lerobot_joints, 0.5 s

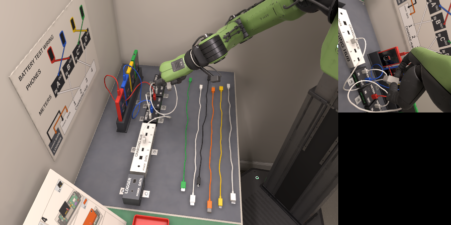R joints -12 45 134 -95 28, 382 -399 190, -9 -49 -87, 96 -27 5, 5, tips 19 33 106, 19 60 108, 7 45 62, -10 43 55. Torso joints 807. Base. Camera 788 216 824, -38 -57 -73, -83 56 0
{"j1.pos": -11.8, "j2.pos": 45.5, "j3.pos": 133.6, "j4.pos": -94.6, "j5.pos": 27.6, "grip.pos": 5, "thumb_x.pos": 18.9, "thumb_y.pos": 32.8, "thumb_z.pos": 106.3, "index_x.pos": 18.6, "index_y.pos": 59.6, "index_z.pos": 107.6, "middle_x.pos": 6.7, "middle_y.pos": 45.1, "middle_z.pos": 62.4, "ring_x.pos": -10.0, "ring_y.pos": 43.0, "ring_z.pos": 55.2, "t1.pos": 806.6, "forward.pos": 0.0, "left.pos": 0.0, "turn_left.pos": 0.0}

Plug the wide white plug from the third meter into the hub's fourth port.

{"j1.pos": -16.4, "j2.pos": 39.6, "j3.pos": 126.6, "j4.pos": -64.7, "j5.pos": 1.2, "grip.pos": 0, "thumb_x.pos": 19.8, "thumb_y.pos": 47.0, "thumb_z.pos": 99.7, "index_x.pos": 21.6, "index_y.pos": 45.6, "index_z.pos": 98.7, "middle_x.pos": 6.7, "middle_y.pos": 44.4, "middle_z.pos": 63.1, "ring_x.pos": -9.9, "ring_y.pos": 42.4, "ring_z.pos": 55.0, "t1.pos": 806.7, "forward.pos": 0.0, "left.pos": 0.0, "turn_left.pos": 0.0}
